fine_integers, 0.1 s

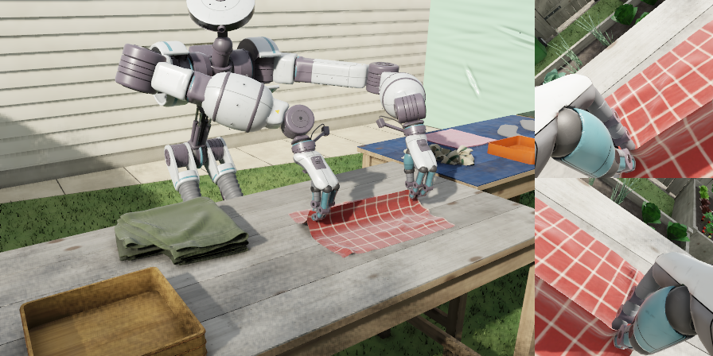R 840 -65 861, -16 0 -99, 99 -3 -16, 0, tips 19 49 154, 30 64 155, 6 64 156. L 873 264 861, -16 0 -99, -98 15 16, 0, tips 20 -47 154, 29 -65 155, 7 -62 155. Base. Camera 1803 -798 1383, -81 48 -33, 52 86 -2
84006,-6535,86101,-21767,-21057,1709,0,1882,4923,15444,2961,6434,15478,562,6375,15586,87299,26383,86062,19664,-22894,-1587,0,2033,-4690,15449,2852,-6511,15508,704,-6221,15535,0,0,0

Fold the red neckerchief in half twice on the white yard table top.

84617,-6997,88491,-21899,-21361,1397,0,2538,8516,13915,2869,4381,14511,643,5081,14941,87787,26327,88551,20009,-23084,-1213,0,2525,-8238,13969,2898,-4439,14523,646,-4996,14882,-4,13,2
